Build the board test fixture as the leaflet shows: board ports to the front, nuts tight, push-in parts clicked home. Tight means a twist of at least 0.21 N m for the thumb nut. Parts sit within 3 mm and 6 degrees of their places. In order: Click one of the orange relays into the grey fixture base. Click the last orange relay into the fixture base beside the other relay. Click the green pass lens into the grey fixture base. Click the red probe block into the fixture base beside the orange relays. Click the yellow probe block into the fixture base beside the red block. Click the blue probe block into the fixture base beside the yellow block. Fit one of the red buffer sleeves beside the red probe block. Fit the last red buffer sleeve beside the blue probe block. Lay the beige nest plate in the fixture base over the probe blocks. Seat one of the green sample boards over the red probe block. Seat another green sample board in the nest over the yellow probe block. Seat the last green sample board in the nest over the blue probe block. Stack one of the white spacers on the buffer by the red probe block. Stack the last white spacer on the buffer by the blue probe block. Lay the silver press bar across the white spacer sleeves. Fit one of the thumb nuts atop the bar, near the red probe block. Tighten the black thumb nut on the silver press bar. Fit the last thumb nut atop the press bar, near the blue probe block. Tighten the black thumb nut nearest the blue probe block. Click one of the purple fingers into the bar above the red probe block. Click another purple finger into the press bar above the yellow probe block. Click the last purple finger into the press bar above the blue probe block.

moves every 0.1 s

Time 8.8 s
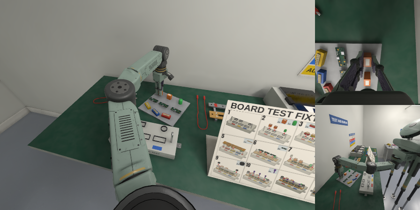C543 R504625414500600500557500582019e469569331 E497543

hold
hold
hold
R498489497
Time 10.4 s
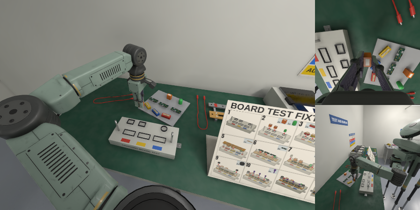C543 R476609366500600501534499594019e426557294 E497543

R474497457499493499500
R476499459499493500500
R479502463499494500500
R487508477499496500500
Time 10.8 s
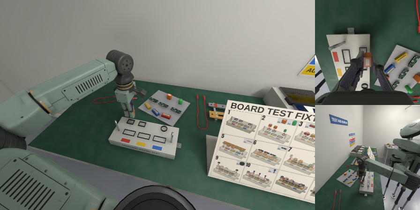C543 R467609350500600501525499597019e417557277 E497543

R493513489
R498511497
R499505499499500500500
R500500500
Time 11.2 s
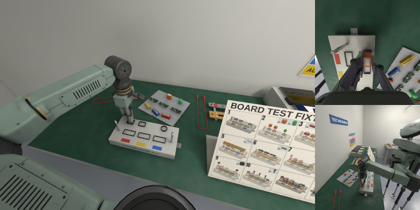C543 R466613349500600500524500597019e415559274 E497543

hold
hold
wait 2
R499503500
R499506499
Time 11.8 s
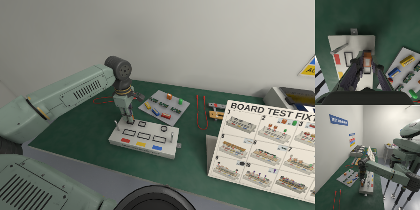C543 R465614349500600500524500597019e415559274 E497543

R500507499
R500506499
R500506500
R500506500
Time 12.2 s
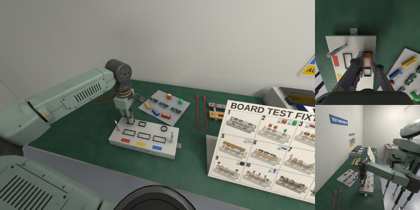C543 R465616349500600500524500597019e415560274 E497543

R500506500
R500506500
R500508500
R500510500
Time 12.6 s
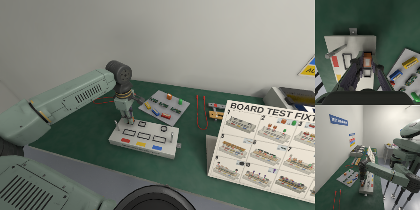C543 R465617349500600500524500597019e415561274 E497543

hold
hold
R500503500
R500498500
R500497500
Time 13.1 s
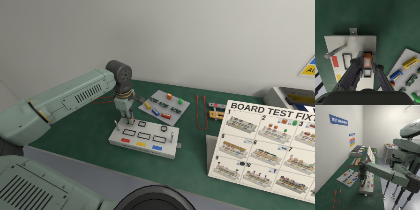C544 R466617348500600500524500597019e415560274 E497543

R500496500
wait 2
R500496500500500500510
R500496500500500500508
hold
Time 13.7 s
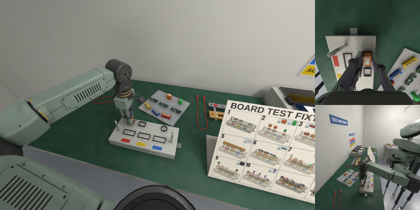C543 R465616349500600500524500597027e415560274 E497543

R500501500
hold
hold
hold
R500490500
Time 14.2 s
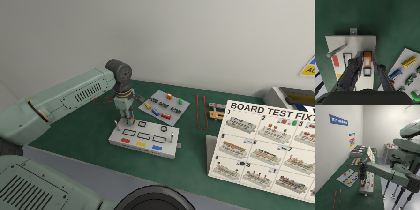C543 R466616349500600500524500597027e415560274 E497543

R502480502500500500503
R510477510500502500500
R519481520500504500505
R528491530500506500500
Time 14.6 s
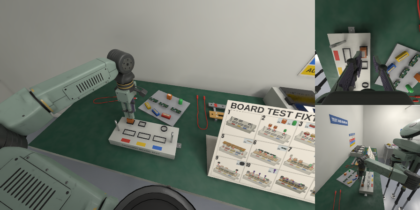C543 R470608353500600500527500596032e418556279 E497543

R534500536500507500500
R537506538500507500500
R536507537501507500500
R536507537501507500500
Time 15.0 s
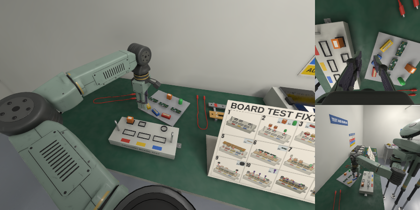C543 R484609368500600499537501593032e429556298 E497543

R536507538501508500500
R536508538501508500500
R537508538501507500500
R535508537501507500500
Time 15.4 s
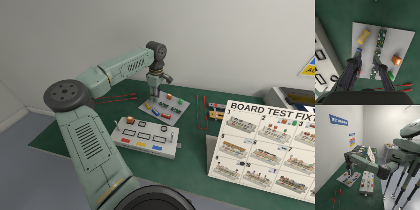C543 R499612384500600499547501588032e444559314 E497543

R536508538501508500500
R533508535501507500500
R531507532501506500500
R523506525501505500500
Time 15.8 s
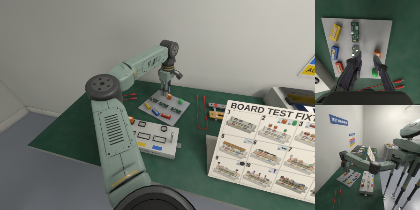C543 R514615399500600499556501583032e462562326 E497543

R515504516502503500500
R506502508
R502501503
hold
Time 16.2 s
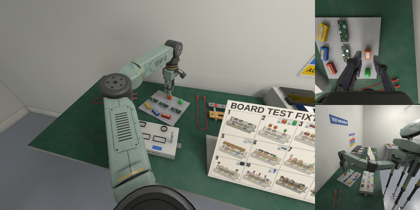C543 R518616403500600500558500582032e467563329 E497543

hold
hold
R500509501
R500519501
R500523500
